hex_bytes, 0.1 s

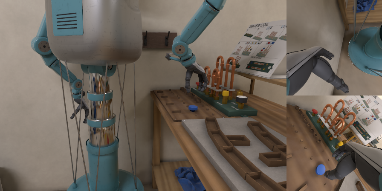R 239 202 903, 0 100 0, 90 0 44, 54, tips 15 12 124, 21 81 125, 4 81 125. L -395 456 1167, -27 85 -44, -44 -52 -73, 96, tips 15 12 123, 21 -106 124, 4 -106 125. Base. Camera 1078, 0 25 97, 100 0 0

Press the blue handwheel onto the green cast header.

7FD7FF8D88057FD80A6F6800800800800800800800800800800800800800800800000800800800800800800800800800800800800
